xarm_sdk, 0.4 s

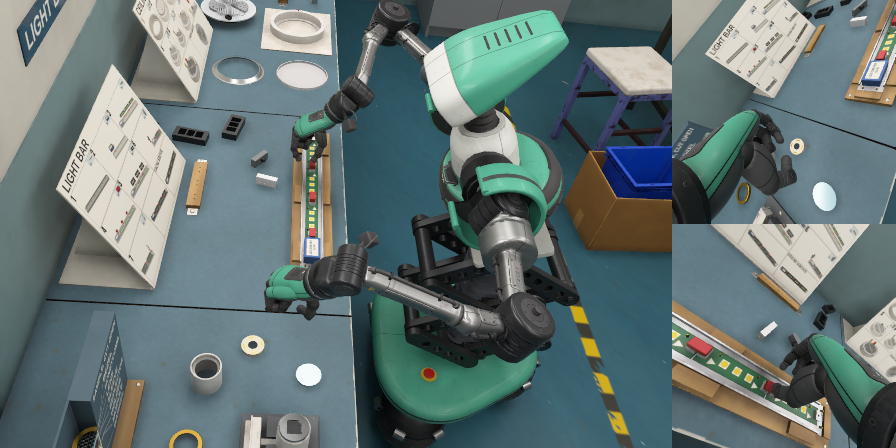R 493 -108 833, -1 0 -100, 100 0 -1, 12, tips 14 28 124, 16 66 126, 7 44 74, -10 40 66, -21 39 59. L 522 443 921, 0 0 -100, -83 56 1, 11, tips 17 -29 106, 18 -65 108, 7 -44 74, -10 -40 66, -21 -39 59. Base. Camera 569 1169 1852, -10 -71 -69, -99 2 12
right.set_servo_cartesian([493.0, -107.9, 833.4, -179.7, 0.1, 89.9])
right.set_gripper_position(107)
right.move_thumb(14.4, 27.8, 124.4)
right.move_index(15.6, 66.1, 125.6)
right.move_middle(6.7, 43.8, 74.4)
right.move_ring(-9.5, 39.7, 65.5)
right.move_little(-21.5, 39.3, 59.5)
left.set_servo_cartesian([522.1, 442.8, 921.2, 179.7, 0.0, -123.9])
left.set_gripper_position(95)
left.move_thumb(17.5, -28.7, 106.2)
left.move_index(17.6, -65.0, 107.5)
left.move_middle(6.6, -43.8, 73.8)
left.move_ring(-10.1, -40.2, 65.9)
left.move_little(-21.3, -39.4, 59.1)
base.move(0.0, 0.0, 0.0)

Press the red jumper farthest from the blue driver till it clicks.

right.set_servo_cartesian([492.8, -107.9, 814.8, -179.5, 0.2, 89.9])
right.set_gripper_position(103)
right.move_thumb(15.5, 27.8, 124.6)
right.move_index(15.5, 65.9, 125.5)
right.move_middle(6.6, 43.9, 74.5)
right.move_ring(-9.5, 39.4, 64.9)
right.move_little(-21.2, 39.6, 59.4)
left.set_servo_cartesian([523.1, 442.7, 920.3, 179.6, -0.1, -123.9])
left.set_gripper_position(91)
left.move_thumb(17.3, -28.7, 106.2)
left.move_index(17.2, -64.7, 107.4)
left.move_middle(6.6, -43.9, 74.0)
left.move_ring(-10.2, -40.2, 66.0)
left.move_little(-21.2, -39.3, 59.5)
base.move(0.0, -0.1, 0.0)
